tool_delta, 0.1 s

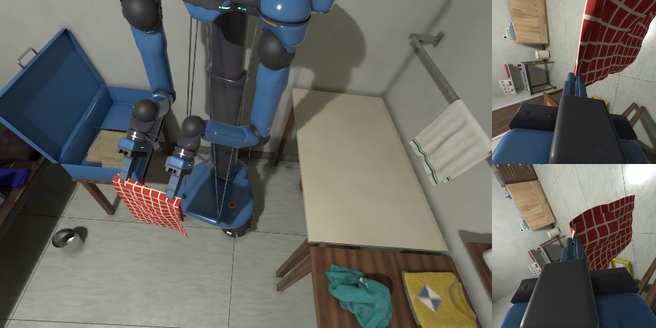R -323 707 427, -27 62 -74, 21 79 58, 3. L -166 706 368, -27 62 -74, 21 79 58, 2. Base. Camera 1215, 8 81 58, 99 -10 0

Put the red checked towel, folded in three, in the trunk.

R501500500500500500502 L500500500500500500498 B502497438
